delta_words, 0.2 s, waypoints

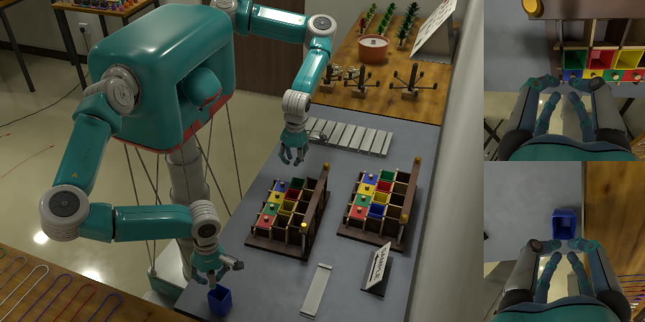R -128 932 693, -2 100 -1, -97 -2 -24, 17, tips 0 -15 123, 15 0 123, 0 15 123, -15 0 123. L 115 886 1106, -2 100 3, 39 4 -92, 22, tips 0 18 123, 18 0 123, 0 -18 123, -18 0 123. Base. Camera 1045, -3 62 78, 100 5 0

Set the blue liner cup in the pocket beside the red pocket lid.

R right 0 tipaway 0 open 1t500500500i500500500m500500500r500500500 L right 19 up 14 away 57 tipaway 1 tipleft 1 close 1t500500500i501500500m500500500r499500500 B500500500
